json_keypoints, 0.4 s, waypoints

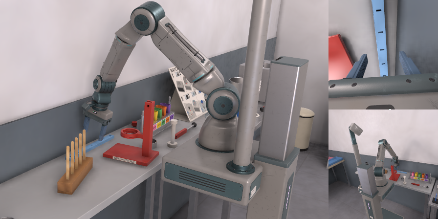R 588 42 66, 22 0 -98, 97 5 22, 68. Base. Camera -437 1356 701, 45 -84 -30, -87 -49 7
{"arm": {"points": [561.2, 41.9, 183.1, 544.7, 39.7, 56.3, 630.8, 44.2, 75.9]}, "base": [0.0, 0.0, 0.000]}

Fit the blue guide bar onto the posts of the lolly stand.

{"arm": {"points": [561.9, 40.3, 174.5, 544.4, 39.0, 47.8, 630.7, 43.3, 66.7]}, "base": [-0.1, 0.0, 0.000]}
